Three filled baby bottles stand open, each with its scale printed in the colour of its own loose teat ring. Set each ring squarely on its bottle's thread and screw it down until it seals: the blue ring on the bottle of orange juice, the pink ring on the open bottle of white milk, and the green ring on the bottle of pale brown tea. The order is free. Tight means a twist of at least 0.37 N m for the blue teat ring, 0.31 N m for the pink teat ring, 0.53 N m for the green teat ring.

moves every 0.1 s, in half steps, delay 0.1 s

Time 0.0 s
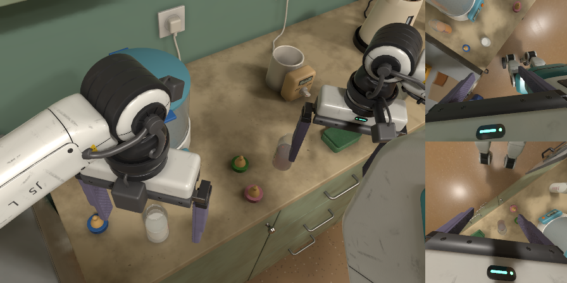C553 R565640345500600500403500523128e626588303 L486625307500600500597500477128e434571255

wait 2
L498500504500496497500
L494498509502490493500
L491496514503484490500e481522502
L490496520502478486500e475532507
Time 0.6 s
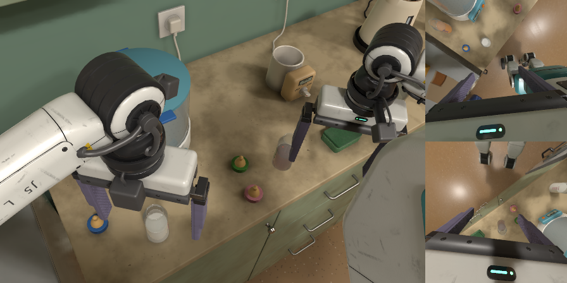C553 R565640345500600500403500523128e626588303 L486625308503600501598498481128e433572254

L488496527501472482500e470540507
L483498533501466479500e467548510
L481502537500462477500e464556515
L480506540496458475500e463564521
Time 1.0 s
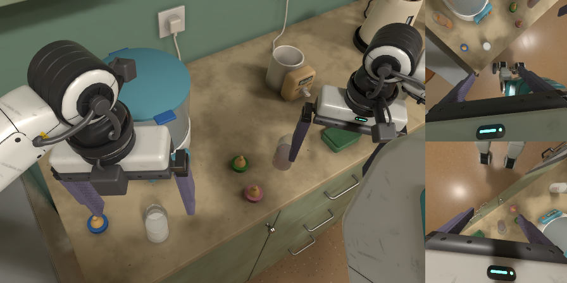C553 R565640345500600500403500523128e626588303 L483624313516599504599484502128e426581256

L482510546493456470500e466570528
L484516552488454471500e470574536
L490524556484454472500e475578547
L498532560478454471500e481584557
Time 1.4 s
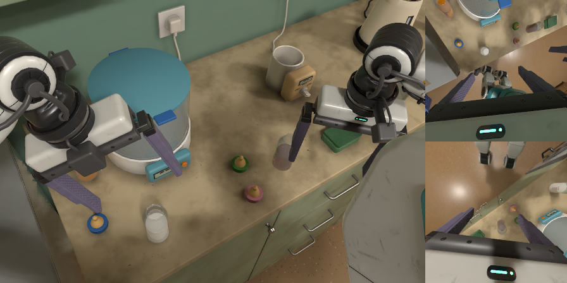C553 R565640345500600500403500523128e626588303 L479626323535593507587465535128e419596263

L507538562473456475500e489580569
L520542565469458479500e500572578
L534546567465460484500
L545548566463462491500e522560594
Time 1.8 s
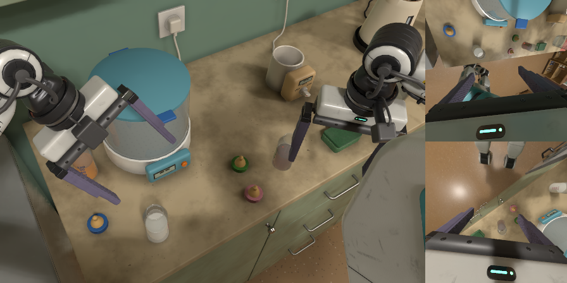C553 R565640345500600500403500523128e626588303 L481634337552586503561461569128e416614277

Re500496500 L556550563462466496500e533546596
L568548559464468502500e542530594
L575542556466470511500e550514595
L579538550468470517500e559506591
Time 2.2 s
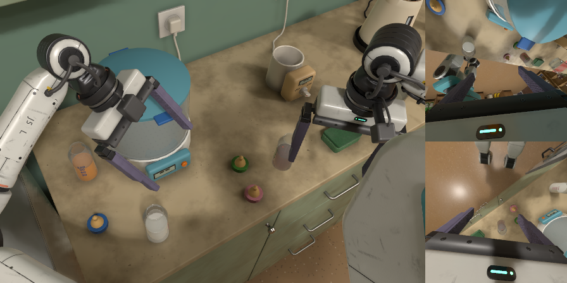C553 R565640345500600500403500523128e626587303 L493645351555583492539483591128e423625299

L578534546474470522500e566496586
L576532540481472527500e566482576
L571526537486472531500e568472569
Re502500499 L564518534491472532500e569466558
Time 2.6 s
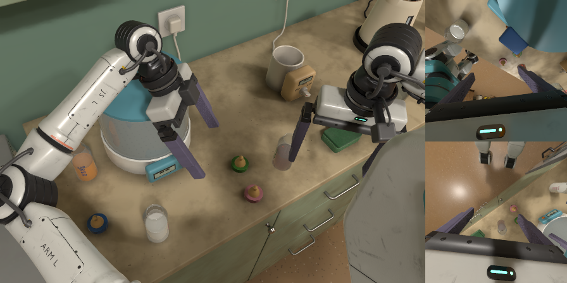C553 R565641345500600500403500523128e626588303 L510653361543589484519508598128e438624318

L554512531497472532500e565462546
L545510529501474532500e566462540
L536504528506476531500e561462531
L529500525509476526500e554466524
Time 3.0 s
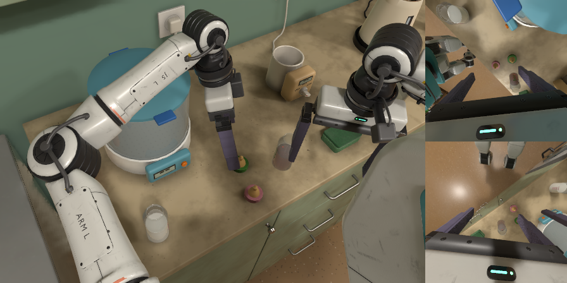C553 R565640345500600500403500523128e626588303 L522656369523597487495514599128e454615330

L523498523510478523500e544466514
L517496519510482520500e539468511
L512494516509486516500e530476507
L509496511507490510500e521482504
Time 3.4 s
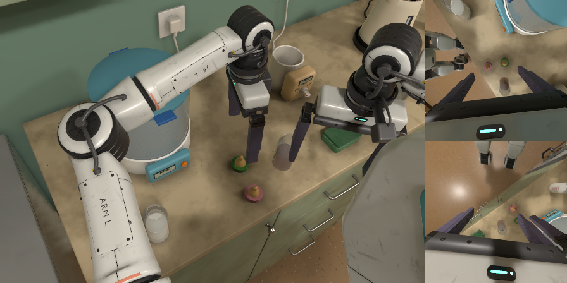C553 R565640345500600500403500523128e626588303 L528656374505600496476505597128e465608334

L504498509505494506500
hold
hold
R501502502501502502493 L500500500500500500495
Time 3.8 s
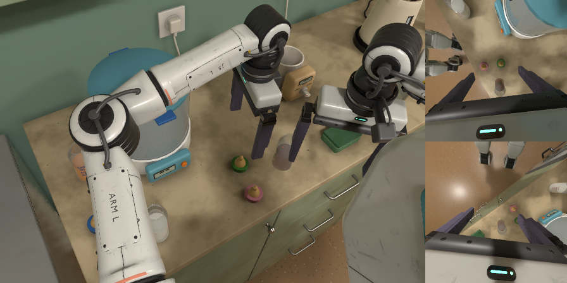C553 R565640345500600500403500523128e626588303 L529655376500600500471500596128e469605335

R512514509502514509500 L501508502
R527528519501528522478 L502520503500500500485
R546544530501542534500 L503532508
R555554539498554544466 L503540510500500500489
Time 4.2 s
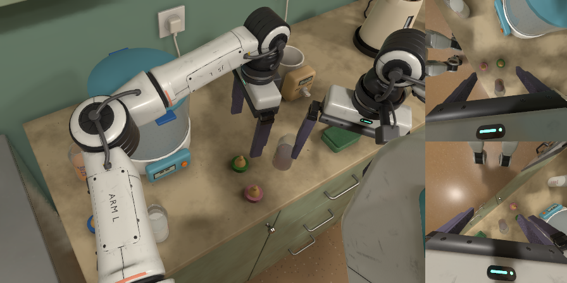C553 R568643347492600502406492533123e633591302 L529657376500600500471500596113e469606335

R561560544492562549500 L503544510
R559564548486566554492 L504546509500500500490
R541566554479564559500 L504546512
R519564561473562561500 L504548512500500500489
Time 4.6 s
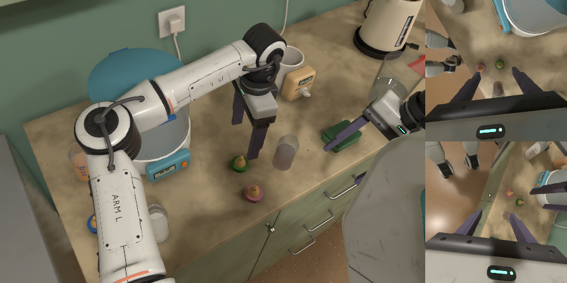C553 R581657357459591508439466571081e657607295 L530667378500600500471500596092e469610336

R494564568466558561500 L503548510
R475562569462554562500 L501546512502500499491
R467558566459546559500 L501542512
R468548557463536554500 L502538509500500500496
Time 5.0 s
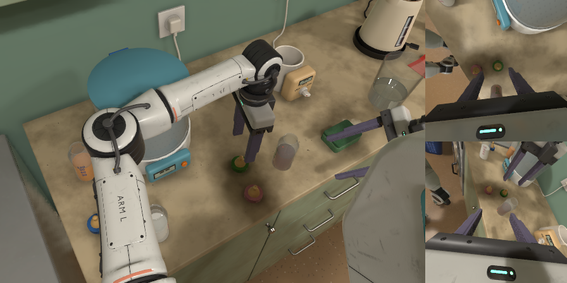C553 R581671371426566514494472596081e661628293 L531677381500600500471500596072e470615337

R476536544472524542500 L502530506
R483524531481514527500 L504520505
R489510516488508514500 L501508502
R495504506496504505500 L500502500
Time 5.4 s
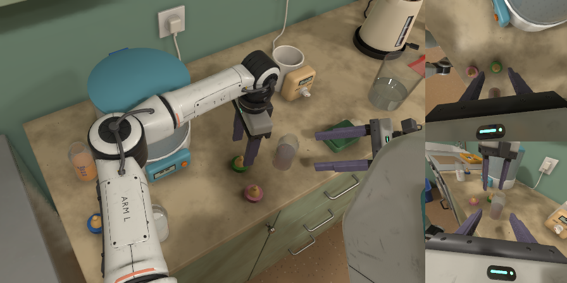C553 R576679381411543518518498598081e652643296 L531684382500600500471500596068e471618337

hold
hold
hold
R484506502 L500510500
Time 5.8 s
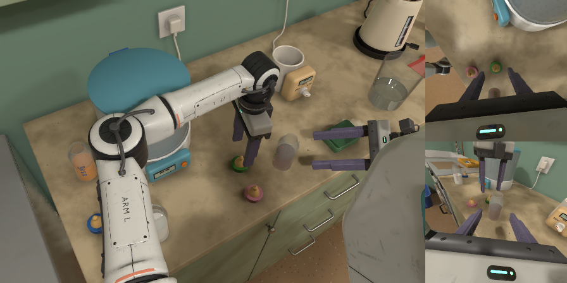C553 R575680382411541519520500598081e651644297 L531684382500600500471500596068e471618337

R466514506 L500522500
R449522509 L500534500
R443526511 L500538500
R442524509 L500536500
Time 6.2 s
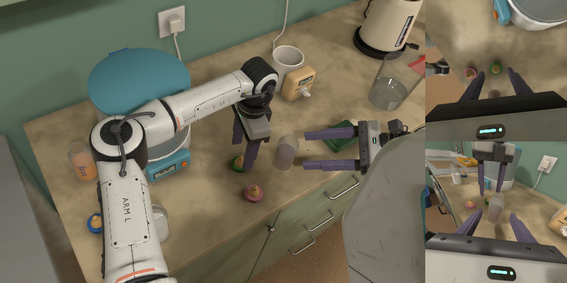C553 R568683383411541519520500598081e647645299 L531689382500600500471500596068e471620337

R449522509500500500500 L500534500
R454520510 L500532500
R459520509 L500528500
R469514506 L500520500
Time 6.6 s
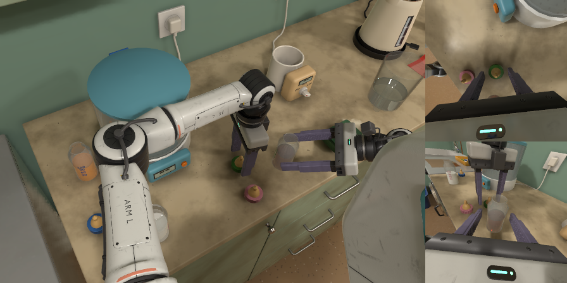C553 R557688385410541518520500598081e638648302 L531696382500600500471500596068e471624337

R481510505499500498460 L500514500502500499460
R491504502500500500460 L500506500502500499460
R497502500500500500460 L499502498500500500460
hold
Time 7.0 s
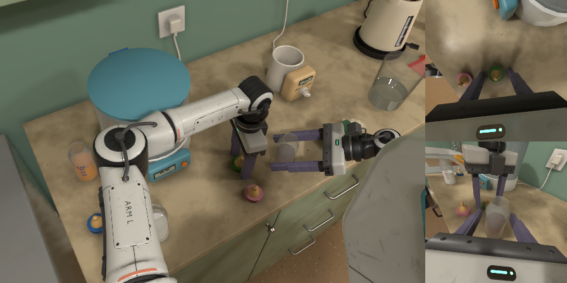C553 R552690386411541518520500598081e634648304 L531700382500600501471500596068e471626337

R500500500500500500460 L500500500500500500460
R500500500500500500460 L500500500500500500490
R500500500500500500490 L501498502500500500490
R500500500500500500490 L506484501500500500490
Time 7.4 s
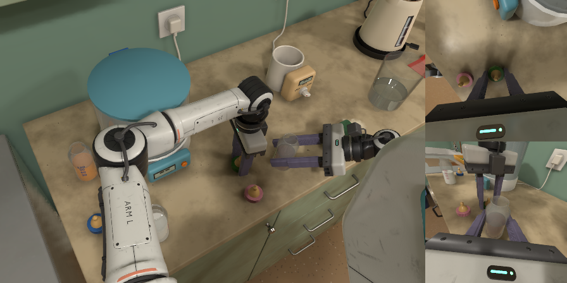C553 R552690386411541518520500598053e634649303 L531700382500600501471500596045e471626337

R500500500500500500490 L511466501500498500500
L518442501500484500500
L522420503500466500500
L525404503500444500500
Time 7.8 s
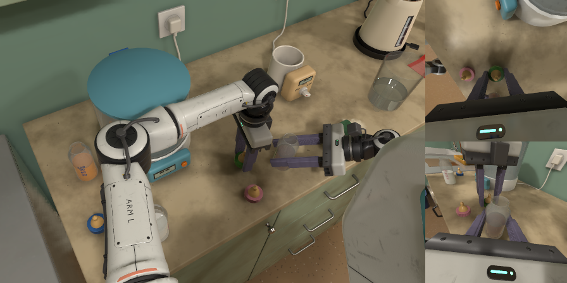C553 R552690386411541518520500598053e634649303 L534692382500600501466500594045e473622338

L530400503499426498500e531446504
L531420501498412501500
L532446503498402501500
L531468504500400500500
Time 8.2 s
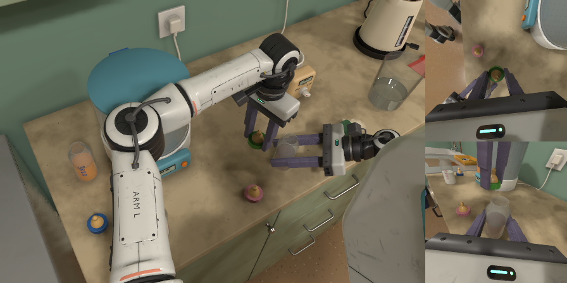C553 R552690386411541518520500598053e634649303 L540672383500600500423500564045e479612339

L531480504500400500500
L531488504501400502500
L531494504501400502500
L530498503502400499500
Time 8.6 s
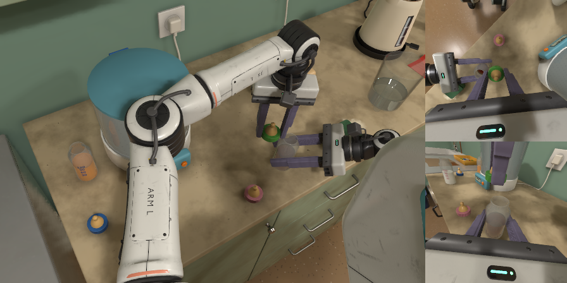C553 R552690386411541518520500598053e634649303 L547667384500600500400500492045e487609339

L530500503502398499500
L531502501500398500500
L531504504500400500500
L528504504500408500500
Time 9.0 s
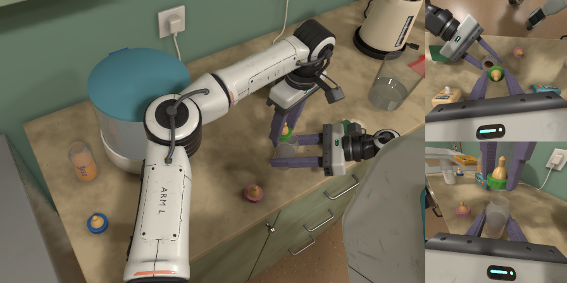C553 R552690386411541518520500598053e634649303 L554667384500600500434500425045e494608339

L524506502500420500500
L518512501500444500500
L511514501500466500500
L506510501500484500500
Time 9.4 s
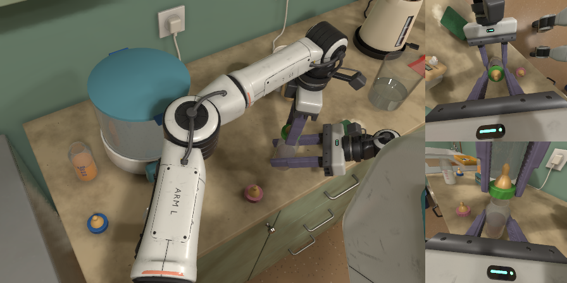C553 R552690386411541518520500598053e634649303 L559668385499600500487500401045e500609339

L502504499500494500500
hold
hold
hold
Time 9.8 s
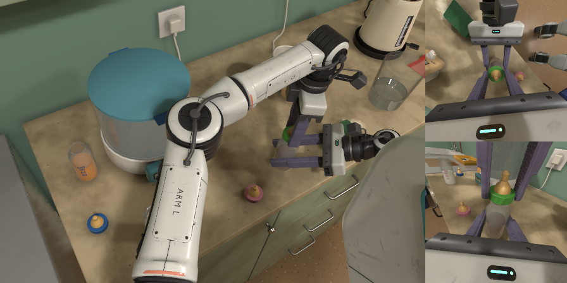C553 R552690386411541518520500598053e634649303 L560670385499600500495500400045e501609339

L500502500
hold
L500506500
L500508500
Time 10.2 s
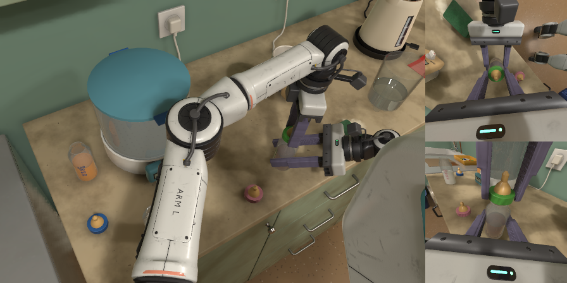C553 R552690386411541518520500598053e634649303 L560670385499600500495500400045e501609339

L500510500
L500510500
L500508500
L500508500
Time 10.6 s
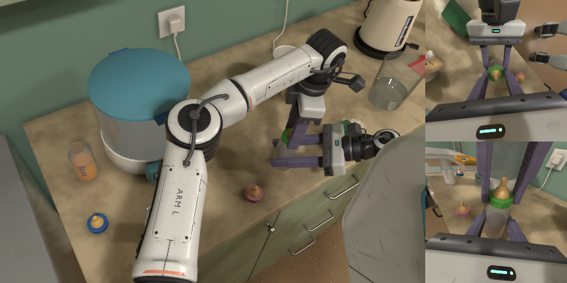C553 R552690386411541518520500598053e634649303 L560672385499600500495500400045e501610339

L500508500
L500506500
L500504500
L500506500
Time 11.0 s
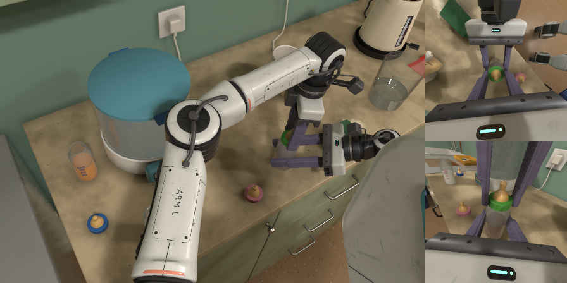C553 R552690386411541518520500598053e634649303 L560673385500600500495500400045e500611339

hold
L500508500
hold
L500500500
